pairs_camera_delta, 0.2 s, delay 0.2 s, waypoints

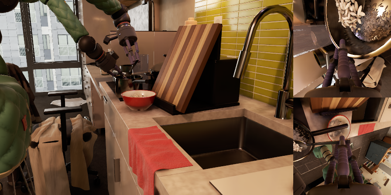R -51 -158 1049, 30 92 -25, 70 -39 -60, 20. L -119 -102 1248, 61 56 55, -11 76 -65, 14. Camera 1205, 0 -97 -24

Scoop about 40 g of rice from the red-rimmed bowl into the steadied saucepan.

R: position x=-2 y=-35 z=+22 rotation rx=-16.3 ry=-2.7 rz=-12.7 grip=-19 | L: position x=+1 y=+1 z=+1 rotation rx=+0.9 ry=-0.3 rz=+0.4 grip=-7
